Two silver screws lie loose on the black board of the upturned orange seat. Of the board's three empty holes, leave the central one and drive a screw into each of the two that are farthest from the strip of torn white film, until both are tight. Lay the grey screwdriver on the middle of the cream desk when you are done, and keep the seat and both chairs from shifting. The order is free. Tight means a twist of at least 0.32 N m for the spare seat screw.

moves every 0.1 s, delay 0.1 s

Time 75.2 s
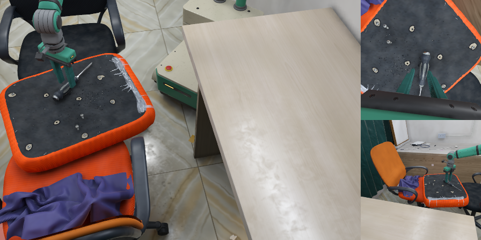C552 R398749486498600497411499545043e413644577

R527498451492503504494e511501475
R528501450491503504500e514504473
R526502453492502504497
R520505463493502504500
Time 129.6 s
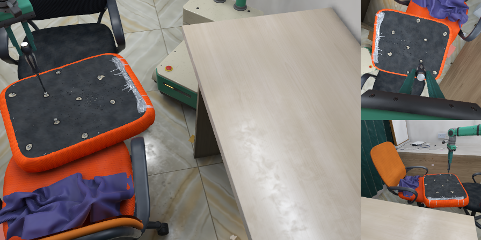C552 R375704482500600500421500439035e410619571

R500499500500441500500e500499501
R500500500500441500500e500500501
R500499500500441500500e500500501
R500500500500444500500e500500501
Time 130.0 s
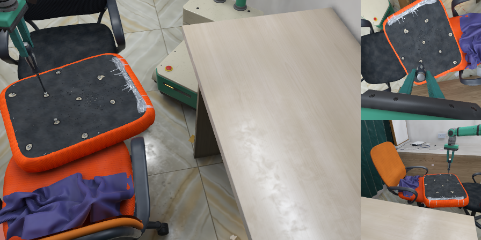C552 R375704482500600500509500400035e410619571

R500503500500463500500
R500506500500488500500
R500505500500520500500
R500502500500546500500e500501500
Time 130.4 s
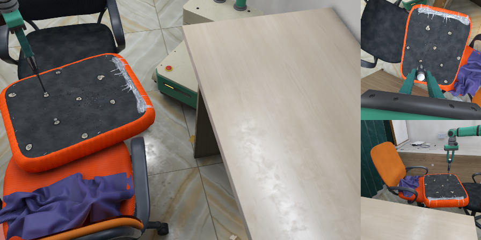C552 R375705482500600500550500413035e411620571

R500502500500557500500e500499501
R500502500500560500500e500500501
R500502500500560500500e500501500
R500502500500560500500e500501500
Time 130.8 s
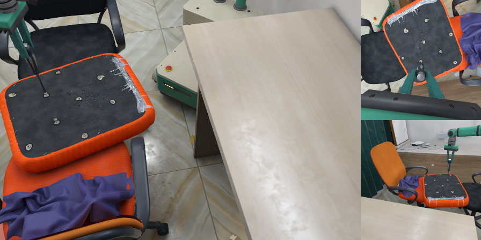C552 R375705482500600500466500406035e411620571

R501502500500560500500
R501502500500561500500e500500500
R500502500500561500500e500499500
R500502500500560500500
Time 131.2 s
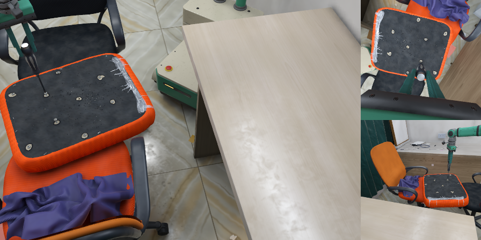C552 R375705482500600500405500468035e411619571

R500502500500560500500e500501500
R500502500500560500500e500499501
R500502500500560500500e500500501
R501502500500561500500e500501501
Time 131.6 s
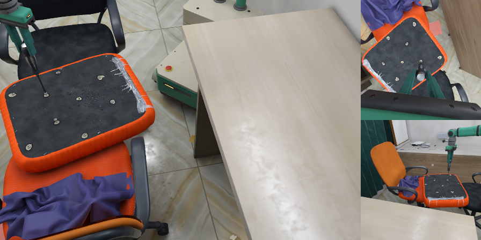C552 R375705482500600500415500553035e411619570

R501502500500561500500e500501501
R500502500500560500500e500501501
R500502500500559499500e500501500
R501502500500558500500e500500501
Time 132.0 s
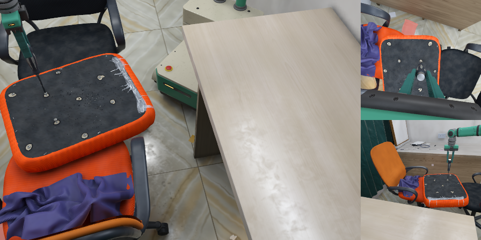C552 R375705482500600500477500597035e411619570

R501502500500559500500e500500501
R500502500499560500500e500501501
R500502500499560500500e500501501
R501502500500558500500e500501500
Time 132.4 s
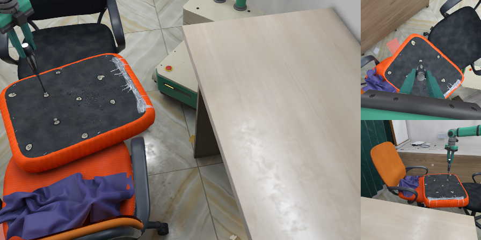C552 R375705482500600500569500573035e410619571

R501502500500540500500e500501500
R500502500500517500500e500501501
Re500501500
hold
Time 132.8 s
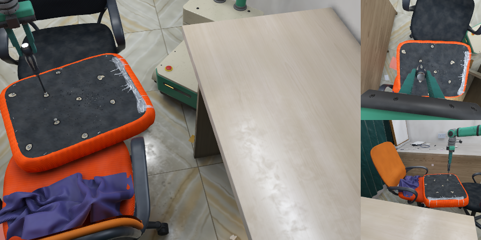C552 R375705482500600500594500534035e411619570

R501502500500499500500
R501499500500481500500
R500496500500457500500e499498501
R500495500500444500500e499497501
